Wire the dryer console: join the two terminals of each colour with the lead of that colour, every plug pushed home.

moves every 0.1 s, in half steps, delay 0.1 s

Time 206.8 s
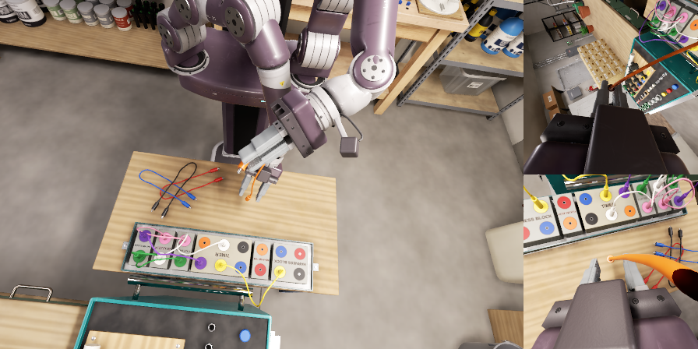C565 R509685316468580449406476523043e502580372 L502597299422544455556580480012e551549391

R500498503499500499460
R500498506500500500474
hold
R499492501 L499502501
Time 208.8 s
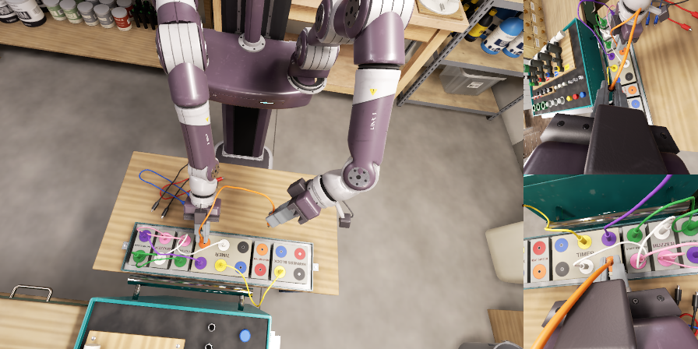C565 R476698285497577437400499504011e470593359 L520651290437574479541556572012e555565358

hold
hold
hold
hold
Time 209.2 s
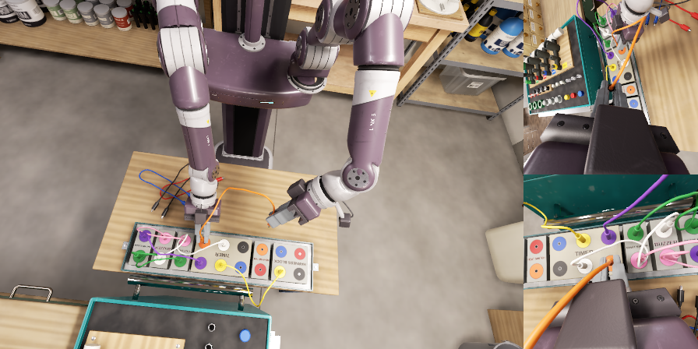C565 R477698285497577436400499504011e470595358 L520651290437575479541555573012e555565357

L499498499
L497498500
hold
R499500501
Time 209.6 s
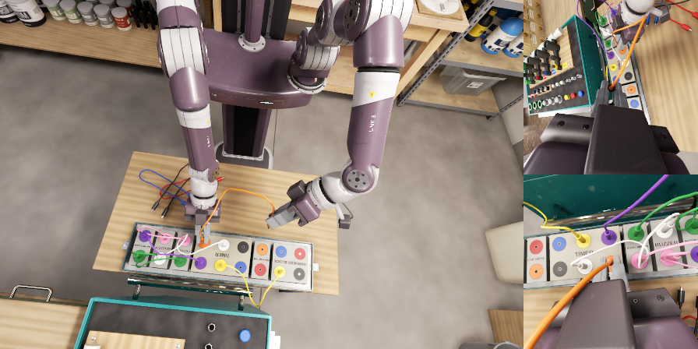C565 R477698285497577436400499504011e470595358 L520651289437575479541555573012e554565357

hold
hold
R500498503
R501500501
R504504502
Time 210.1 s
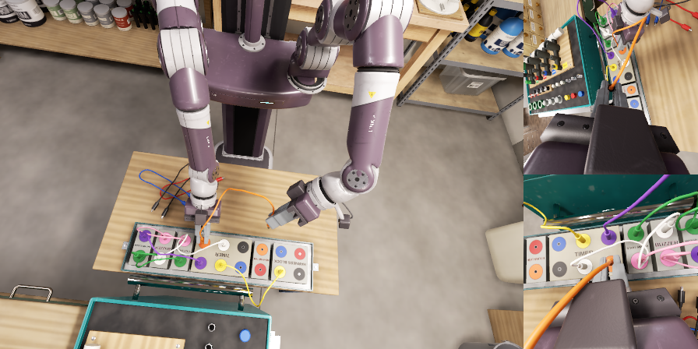C565 R477699285497577436400499504011e470596358 L520651289437575479541555573012e554565357

R503506500
R501508501e497514506 Le499502496
R500508503
R500508503
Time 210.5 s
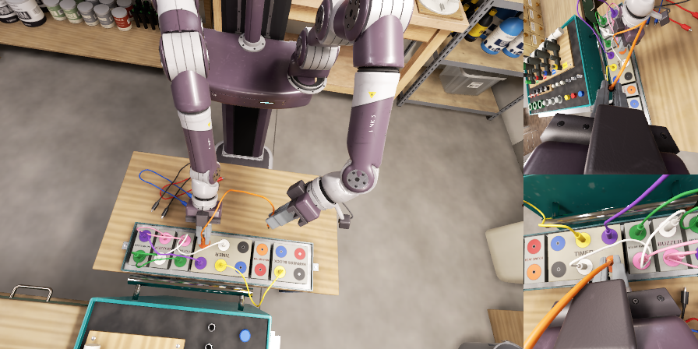C565 R477701285497577436400499504011e471598358 L520651289437575479541555573012e554565357

R500506503
R499506501e497512506 Le499502496
R499506501
R499506501501500499500
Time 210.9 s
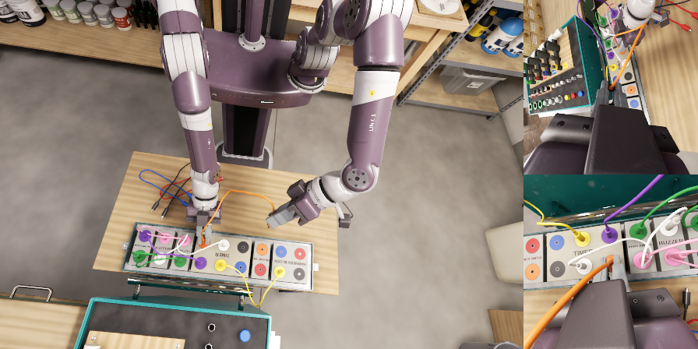C565 R477702285497577436400499504011e471600359 L520651290437575479541555573012e554565357

hold
hold
hold
R499508501
R497512500
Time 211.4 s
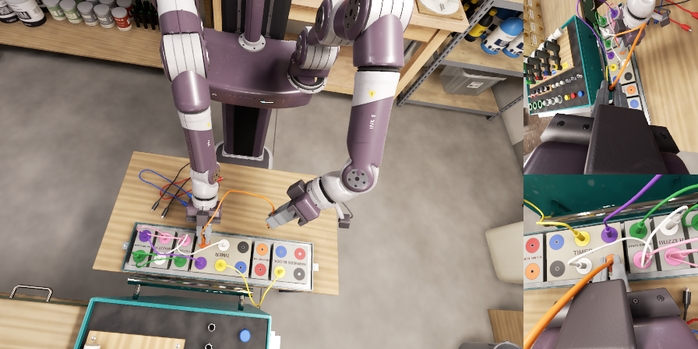C565 R477702285497577436400500504011e470600360 L520651289437575479541555573012e554565357

R497516500
R497522500e499522501 Le500500500
R499526499e500524500
R497532500e499528499 Le500500503
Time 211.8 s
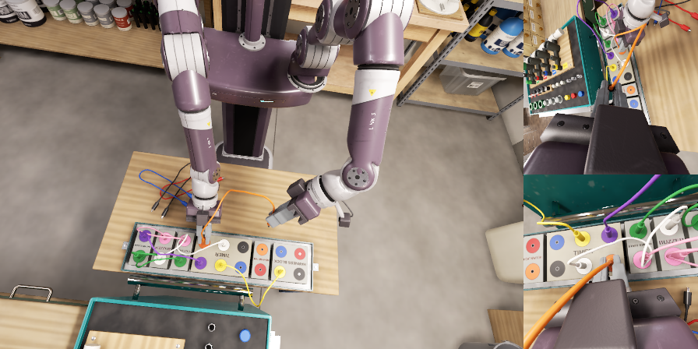C565 R477702285497576435400500505011e470601360 L520651290437575478541555573012e554565357

R497536500e499528496
R499502496503500500500e500496497 Le500500500
R499500496e499492493
R499494496501500499500
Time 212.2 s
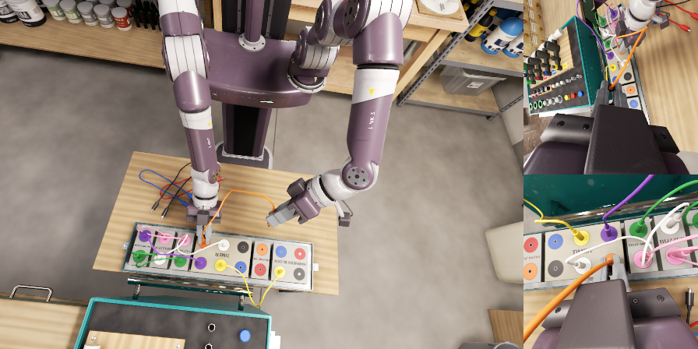C565 R477703285497576435400500505011e470603361 L520651290437575478541555573012e554566357

hold
hold
hold
R499492499500500500500
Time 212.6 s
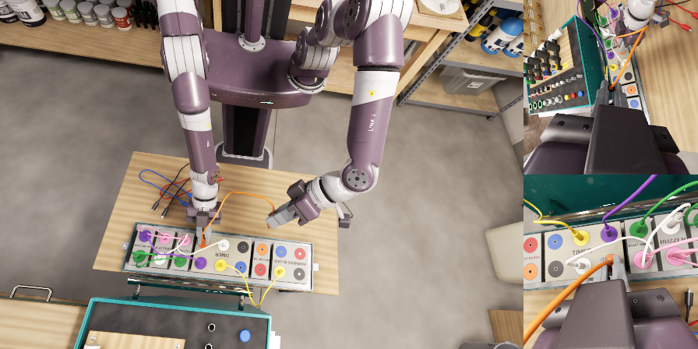C565 R477703285497577436400500504011e470602361 L520651290437575479541555573012e554565357

hold
R497490500
hold
hold
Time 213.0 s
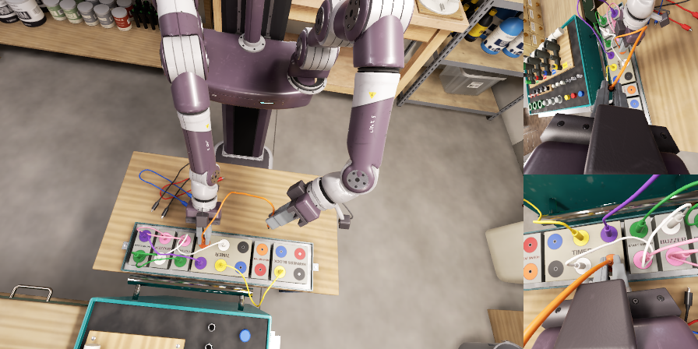C565 R477703285498578437400500504011e470601361 L520651289437575479541555573012e554565357

hold
R497494500
R497498500
R497502500e500514506 Le500502497
R497508500e501516504
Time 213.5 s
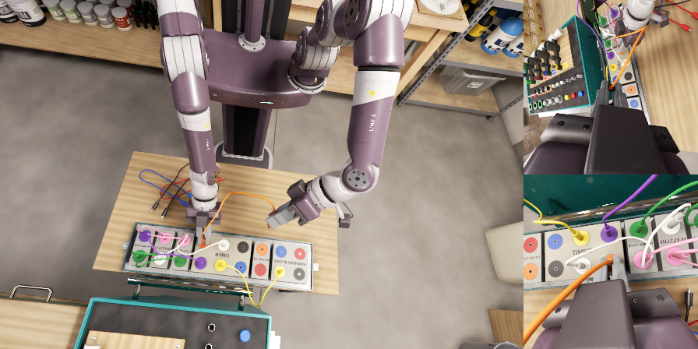C565 R477703285498577436400500504011e470602361 L520651290437575479541555573012e554565357

R497512500e500518503 Le499502499
R497518500e501518501
R497522500e500522500 Le500500500
R497524500e501522499 L499500499
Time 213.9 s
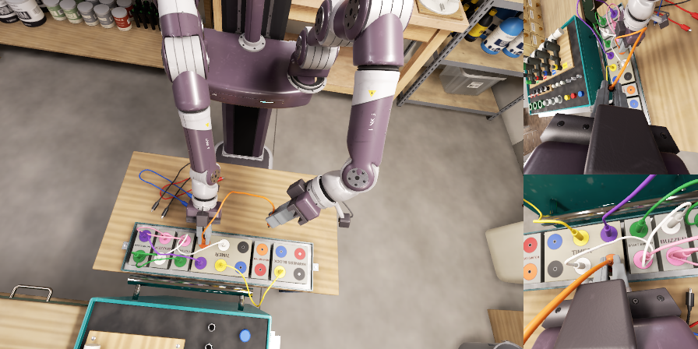C565 R477704285497576435400500505011e470604362 L520651290437575479541555573012e554565357

R497526500e500522497 Le500500500
R497530500e503524494
R497536500e502526493 Le500498500
R499502496500500500500
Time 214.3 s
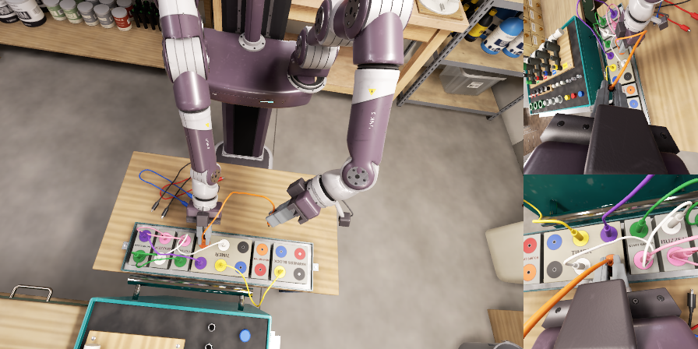C565 R477704285497575434400500505011e469606363 L520651290437575478541555573012e554565357

R499502499506500500500
hold
hold
hold
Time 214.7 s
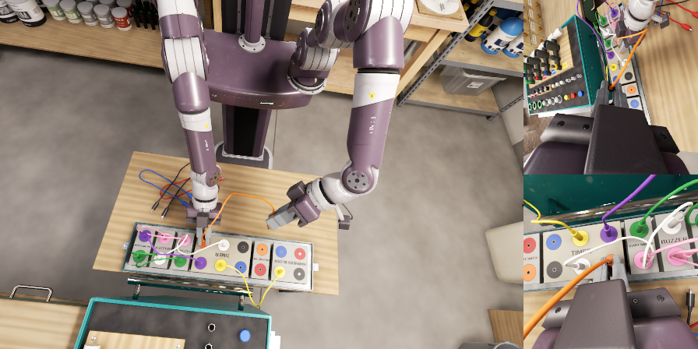C565 R477704285497577436400500505011e470604363 L520652289437575479541555573012e554565357

hold
R499502501
R499500501
hold
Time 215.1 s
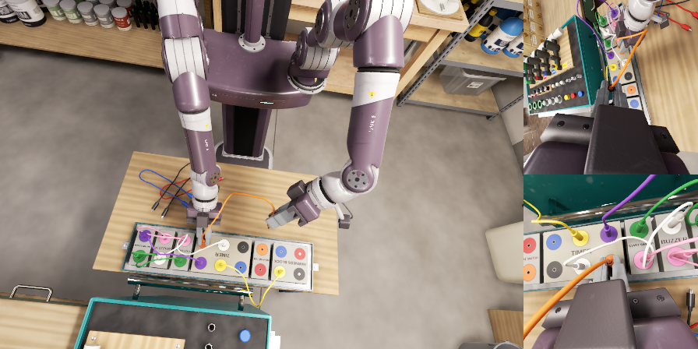C565 R477704285497577436400500505011e469605363 L520652289437575479541555573012e554565357

hold
R499500501501500501519
hold
hold
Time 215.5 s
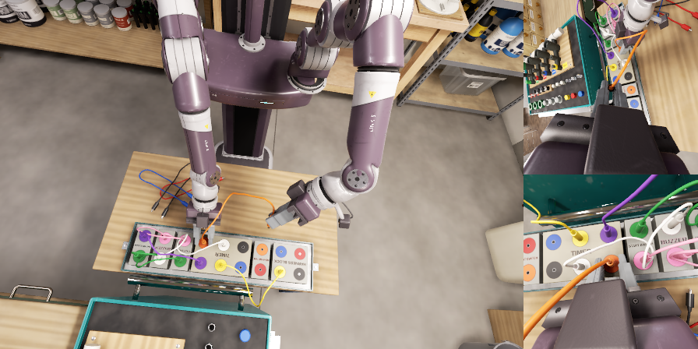C565 R477704285497577436400499505030e470604363 L520651289437575479541555573012e554565357

hold
R500484511
R501460524
R500432535
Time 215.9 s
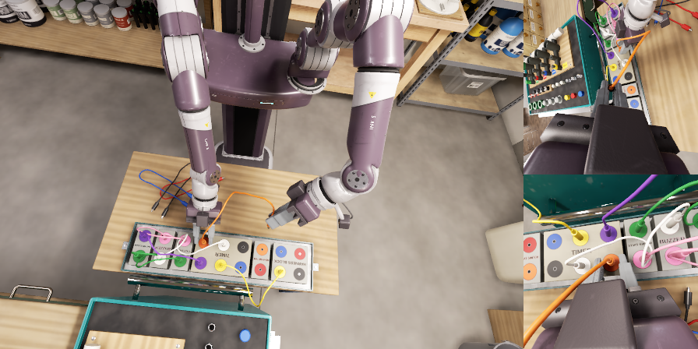C565 R477702286496577436400499505030e470603363 L520651289437575479541555573012e554565357

R499412542
R494404546501498499500
R488404546504494499500
R479408545507490502500
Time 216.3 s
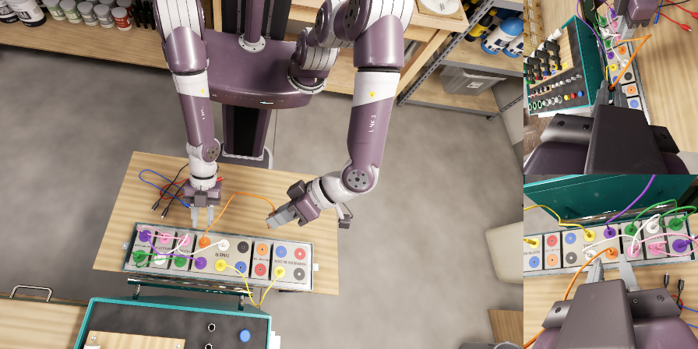C565 R477683295498577436400500503030e468587373 L520651289437575479541555573012e554565357

R469416546510486502500
R456426547513484502500
R443434550515482502500
R427446554517480503500
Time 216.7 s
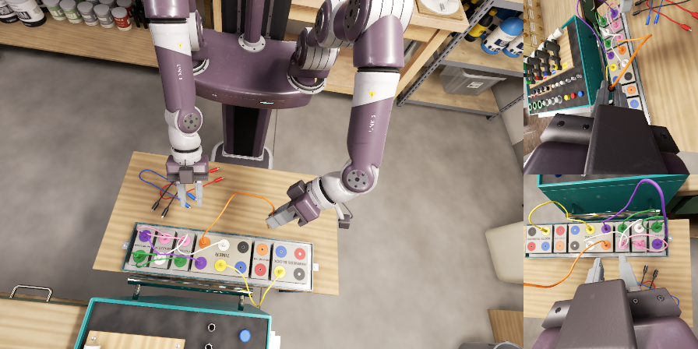C565 R469666305504581442400499492030e462569383 L520651289437575479541555573012e554565357

R409458558520478504500e459446527
R397468563521476505500e458464528 L502512496503496500500e500498497
R387474570522476506500e461474528 L506536486510490502500e502532473
R387480572520476506500e462482524 L511564476523478504500e503552456
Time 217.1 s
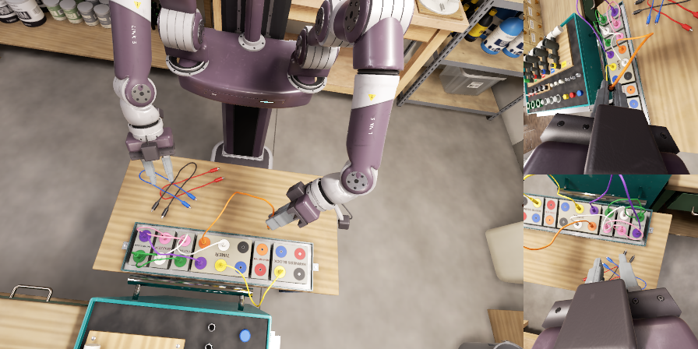C565 R450656317510588455403498475030e454557390 L520653288437575479539554575012e554565356

R388482574515476505500e465486524 L511586473538466503500e501564445
R393480575510478502500e467490523 L508598476548458502500e496568440
R395482576503480497500e467496523 L503600483550454500500e492572445
R395480576497480497500e461502520 L499598490547454497500e490574452
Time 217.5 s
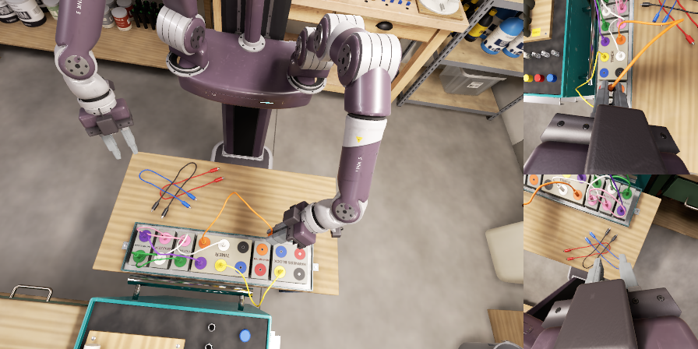C565 R426652332516592464409500458030e446554396 L522673283441579487517528594012e555579345

R397480574493482496500e456506517 L497600494544456497500e490578454
R404482565493486496500e453508511 L497592497533466500500e493574463
R417484552494492497500e457508507 L499580499e497562473
R442488538499496499500e469506505 L501554501503494500500e496542484
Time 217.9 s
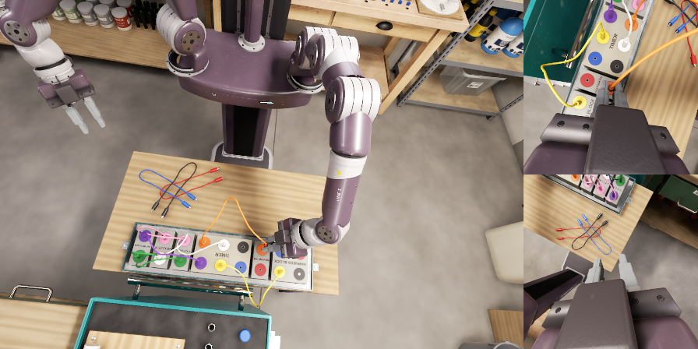C565 R405648347524589462415500448030e438555400 L521694282444583495491500600012e554595335

R474494519e484502501 L503522503e497518494
Re497500500 L501504504e497504497
Le497500497
hold
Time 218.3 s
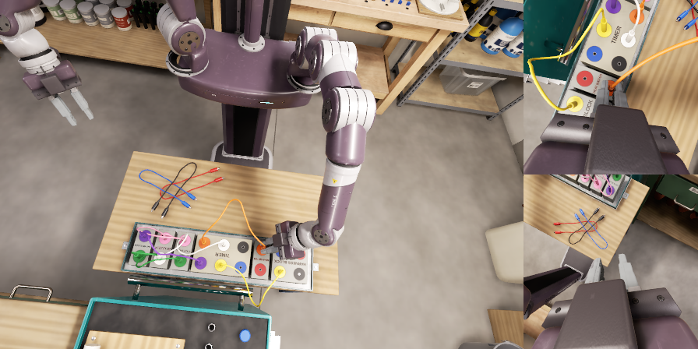C565 R400647350524589462415500447030e433556401 L521699282445583494489500599012e553600333

hold
hold
hold
R503498506 L503496503
hold
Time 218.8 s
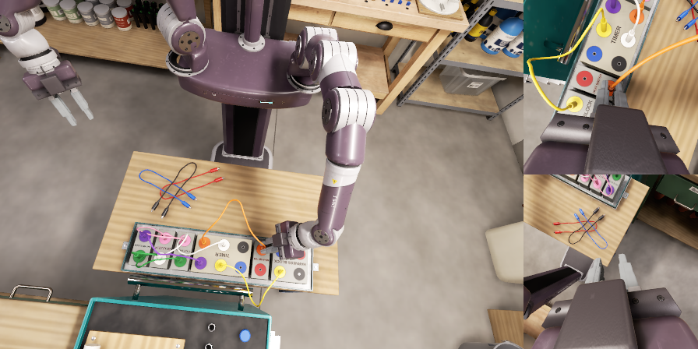C565 R400647350524589462415500447030e433556401 L521699282445583494489500599012e553600333

hold
L501498501
R501498501
L501500501
L500510503
L500520506
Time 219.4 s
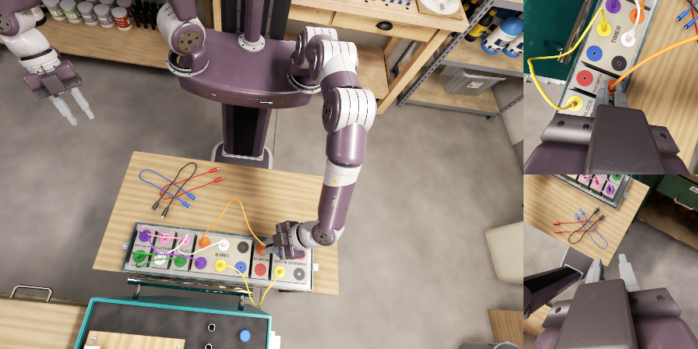C565 R400647350524589462415501447030e434555401 L521699282445583494489500599012e553600333

L500518506
L500512503
L501508501
L501508501
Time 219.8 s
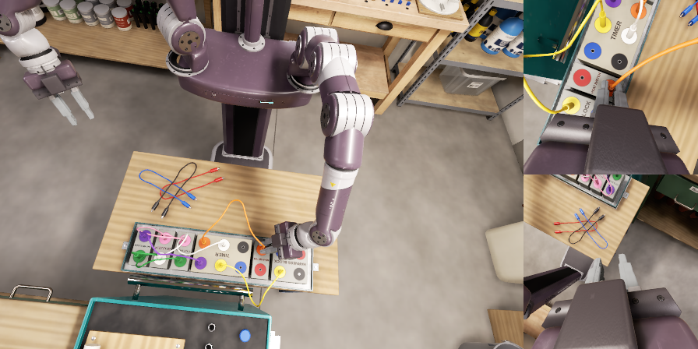C565 R400647350524589462415500447030e434555401 L521703282445583494489500599012e553602332

L501506501
L501504501
R501498501 L501504501
hold
hold
